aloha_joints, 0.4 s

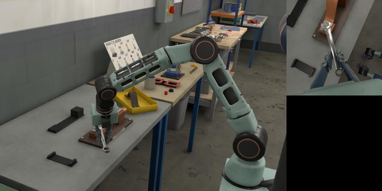R joints 5 31 28 93 -41 62 93, 577 45 67, 18 -32 -93, -81 -58 5, 16. Torso joints 253. Base. Camera 75 1034 704, 31 -88 -37, -93 -35 7
[0.085, 0.537, 0.484, 1.625, -0.712, 1.083, 1.632, 0.12, 0.253, 0.000, 0.000, 0.000]

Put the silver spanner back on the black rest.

[0.115, 0.471, 0.492, 1.714, -0.717, 0.985, 1.611, 0.00, 0.252, 0.001, 0.000, 0.001]
